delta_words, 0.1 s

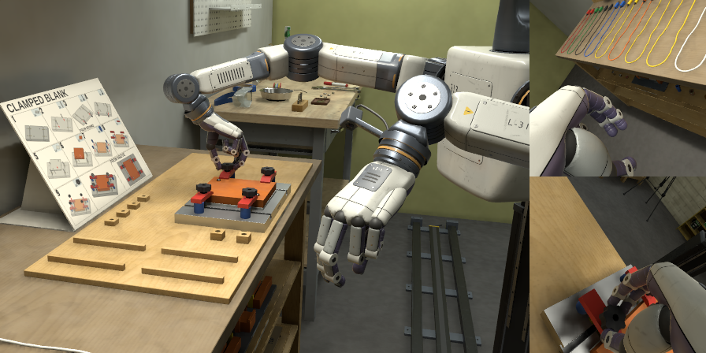R -84 407 1458, 4 100 1, 96 -4 27, 25, tips 15 28 124, 24 69 125, 5 67 125, -10 41 57, -22 41 52. L 111 328 703, -4 100 -1, 73 4 68, 32, tips 15 -23 124, 23 -70 126, 6 -70 125, -10 -40 66, -22 -39 59. Base. Camera 494, 1 29 96, 100 -3 0

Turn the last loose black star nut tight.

R away 1 cw 19 close 15t504535485i497481494m500484494r500500500l500500500 L close 1t500500500m500500500r500500500l500500499
